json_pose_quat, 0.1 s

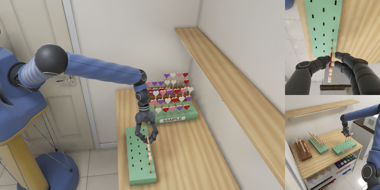R 154 -995 219, -24 -24 -94, 59 -81 6, 9, tips 0 -16 177, 15 15 178, -15 15 178. Base. Camera -531 -1324 1119, 70 37 -61, 47 -88 0
{"arm": {"position": [0.154, -0.995, 0.219], "rotation": [0.079, 0.938, 0.301, -0.153], "gripper": 0.009, "thumb": [0.000, -0.016, 0.177], "index": [0.015, 0.015, 0.178], "middle": [-0.015, 0.015, 0.178]}, "base": [0.000, 0.000, 0.000]}

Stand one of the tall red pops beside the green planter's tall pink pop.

{"arm": {"position": [0.153, -0.994, 0.236], "gripper": 0.014, "thumb": [0.000, -0.019, 0.177], "index": [0.015, 0.018, 0.178], "middle": [-0.015, 0.018, 0.178]}}
